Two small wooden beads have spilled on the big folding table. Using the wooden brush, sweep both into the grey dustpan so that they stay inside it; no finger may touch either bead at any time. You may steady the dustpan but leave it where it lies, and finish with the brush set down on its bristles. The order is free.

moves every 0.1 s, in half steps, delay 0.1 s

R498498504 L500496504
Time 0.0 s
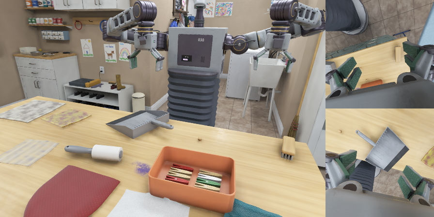C522 R487547473501600500407501536112e432511555 L618544464500600499593500464112e693498531

hold
L499498502
L500500500498500499500
L499502497496500498500
L500502496494500499500
L502504492494500499500
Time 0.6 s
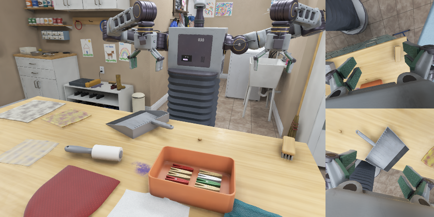C522 R487547473501600500407501536112e432511555 L618545463500600498593499464112e693498531

L501506489492500498500
L501508487490500498500
L500508485490500498500
L501508483487500499500e496490500
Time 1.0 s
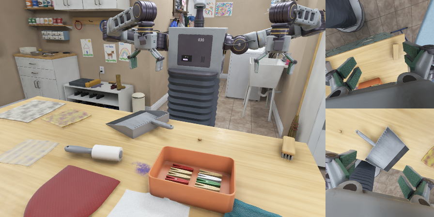C522 R487547473501600500407501536112e432511555 L618547459501600492593496464112e693498531

L502510481486502498500
L500510480486502498500
L502510477486502498500
L501510474484504497500
